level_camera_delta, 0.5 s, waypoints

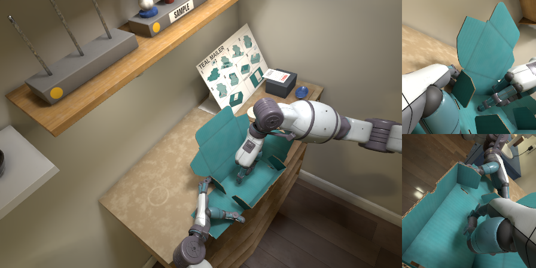R 69 825 557, 3 95 30, -74 22 -64, 0, tips 44 95 117, 40 135 150, 7 50 80. L -18 839 429, 82 35 45, 48 1 -88, 119, tips 21 39 134, 30 -156 135, 6 -155 136. Base. Camera 1722, -11 74 66, 99 14 0

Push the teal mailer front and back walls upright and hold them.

R500511500504501496500t500500501i503506497m500500500 L524501513501467500500t500500500i499502501m500500500 B500500500
